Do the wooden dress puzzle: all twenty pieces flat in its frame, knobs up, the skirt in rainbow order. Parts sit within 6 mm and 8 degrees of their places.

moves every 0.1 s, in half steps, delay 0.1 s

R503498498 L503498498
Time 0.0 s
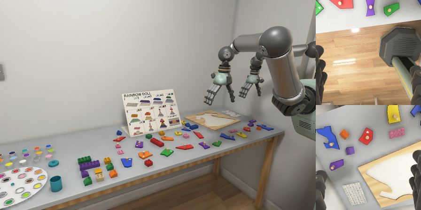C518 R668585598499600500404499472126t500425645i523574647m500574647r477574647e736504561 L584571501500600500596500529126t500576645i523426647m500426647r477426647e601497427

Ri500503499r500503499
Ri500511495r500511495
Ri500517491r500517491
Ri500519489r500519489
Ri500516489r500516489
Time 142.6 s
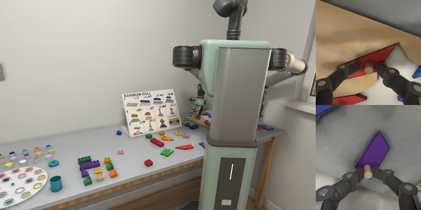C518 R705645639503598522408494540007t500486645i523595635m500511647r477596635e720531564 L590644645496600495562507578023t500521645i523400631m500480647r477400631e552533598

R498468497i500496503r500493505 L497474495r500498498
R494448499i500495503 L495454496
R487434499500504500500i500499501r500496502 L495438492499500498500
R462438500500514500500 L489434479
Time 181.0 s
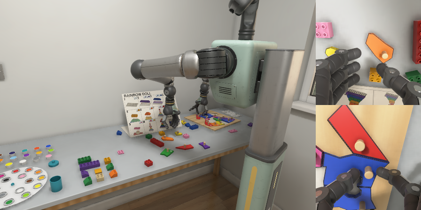C518 R596643656494600504427493568024t500478645i523596635m500520646r477597634e647534609 L525630551505600503413506452024t500522645i523480646m500480647r477480647e481532492

R497442495501494502500i500504497r500504496
R489438486502486499500i500504496
R472458471502464496500i500504496
R459482458502442496500
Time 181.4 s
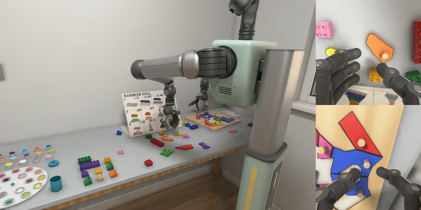C518 R594631655493600505421492561024t500478645i523600632m500520646r477597634e651529609 L525629551505600503413506452024t500522645i523480646m500480647r477480647e481532492

R455498455505432497500e473488506
R460500459506428498500e477490505
R462498463506428498500r500504497e481496503
R467500464504430500500e481496503
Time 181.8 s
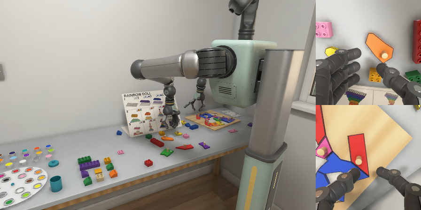C518 R584631646493600505401493514024t500478645i523602629m500520646r477597634e648526610 L524630551505600503413506452024t500522645i523480646m500480647r477480647e481532492

R468498466506428501500
R470500467506428501500r500504496
R468500468506428501500
R470500467505428504500r500504497
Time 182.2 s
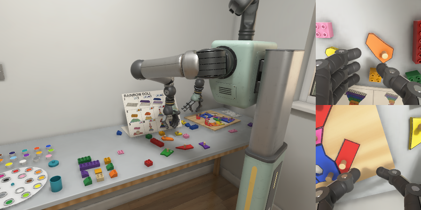C518 R577631640490599505408493461024t500478645i523602629m500520646r477600632e646525610 L525629551505600503413506452024t500522645i523480646m500480647r477480647e481532492

R471500469505428504500r500503498
R472502468505430504500r500503497e476490503
R468500468503428505500
R468500468503428505500
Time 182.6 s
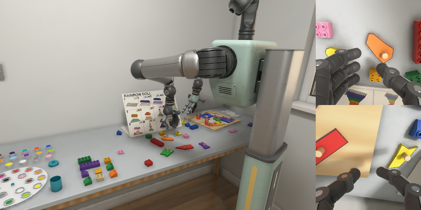C518 R570632633486599502442493419024t500478645i523602629m500520646r477601631e643523611 L525629551505600503413506452024t500522645i523480646m500480647r477480647e481532492

R468504466503428505500r500503497
R466504465502428506500
R463506464500428507500
R461508461500430507500
